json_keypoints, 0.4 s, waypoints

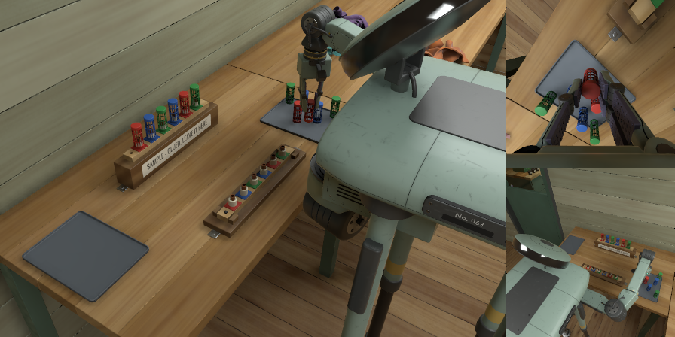R 501 -410 115, 0 0 -100, 74 68 0, 25. Base. Camera -26 730 882, 41 -65 -63, -84 -54 1
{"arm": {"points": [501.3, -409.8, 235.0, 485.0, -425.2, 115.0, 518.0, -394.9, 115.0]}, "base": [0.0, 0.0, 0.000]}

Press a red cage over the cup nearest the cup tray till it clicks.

{"arm": {"points": [498.2, -248.7, 264.3, 481.6, -255.6, 144.3, 514.2, -240.3, 144.3]}, "base": [-0.1, 0.0, 0.000]}
